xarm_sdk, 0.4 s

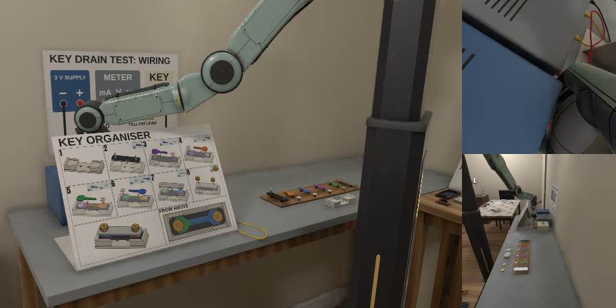R 585 252 836, 25 34 -90, -50 -75 -43, 0, tips 20 44 128, 25 66 132, 8 55 76, -13 51 67. Base. Camera -213 1063 1265, 44 -87 -23, -89 -46 3
arm.set_servo_cartesian([584.7, 252.4, 836.0, -154.8, -0.9, -34.2])
arm.set_gripper_position(0)
arm.move_thumb(19.9, 43.6, 128.1)
arm.move_index(24.8, 66.3, 131.6)
arm.move_middle(8.5, 54.5, 75.8)
arm.move_ring(-13.3, 51.3, 67.2)
base.move(0.0, 0.0, 0.0)

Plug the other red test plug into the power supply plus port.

arm.set_servo_cartesian([582.0, 253.4, 835.8, -154.8, -0.6, -34.1])
arm.move_thumb(25.7, 65.4, 114.4)
arm.move_index(29.5, 44.3, 115.6)
arm.move_middle(8.5, 54.6, 75.7)
arm.move_ring(-13.3, 51.3, 67.6)
